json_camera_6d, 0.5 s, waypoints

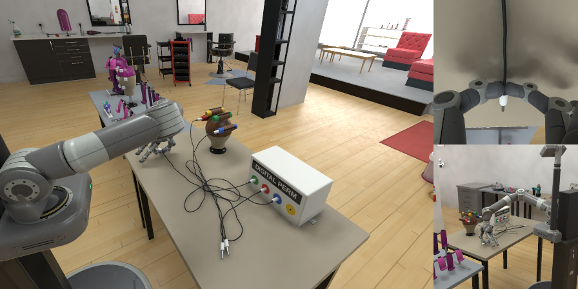R -303 43 1253, -19 77 62, -82 22 -53, 0, tips 0 -14 158, 30 119 162, 0 8 160, -30 119 162. Camera 724, 3 -85 -52
{"arm": {"position": [-0.303, 0.043, 1.253], "rotation": [0.540, 0.603, -0.587, -0.821, 0.224, -0.525], "gripper": 0.000, "thumb": [0.000, -0.014, 0.158], "index": [0.030, 0.119, 0.162], "middle": [0.000, 0.008, 0.160], "ring": [-0.030, 0.119, 0.162]}}

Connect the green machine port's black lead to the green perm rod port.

{"arm": {"position": [-0.302, 0.017, 1.238], "rotation": [0.548, 0.601, -0.582, -0.816, 0.229, -0.531], "gripper": 0.000, "thumb": [0.000, -0.011, 0.157], "index": [0.030, 0.114, 0.165], "middle": [0.000, 0.004, 0.157], "ring": [-0.030, 0.114, 0.166]}}
